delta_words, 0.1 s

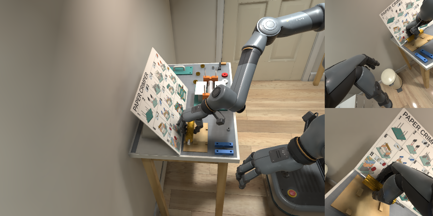R 14 760 635, -12 99 2, -98 -12 15, 24, tips 17 26 123, 25 67 124, 6 67 124, -14 67 121. L 196 612 332, 0 100 0, 100 0 -9, 96, tips 17 13 122, 29 -106 123, 6 -107 125, -18 -107 121. Base. Camera 1609, -9 69 72, 99 14 0

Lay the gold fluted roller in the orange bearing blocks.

R right 11 up 39 away 23 tipaway 0 close 14t502518495i499489497m500495498r500497499 L right 1 up 1 away 1 tipaway 0 B500500500
